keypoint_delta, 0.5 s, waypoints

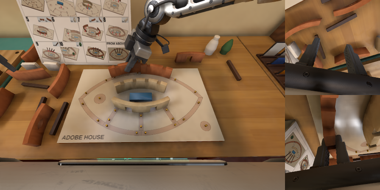R -59 317 329, -49 86 -11, 21 0 -98, 14. L -360 208 192, 0 100 0, -57 0 -82, 50. Base. Head 0 58. Camera 374, 0 85 53, 100 0 0

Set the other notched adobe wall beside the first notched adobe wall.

R500511500502500486497500513 L500500500501500500500500501 B500500500
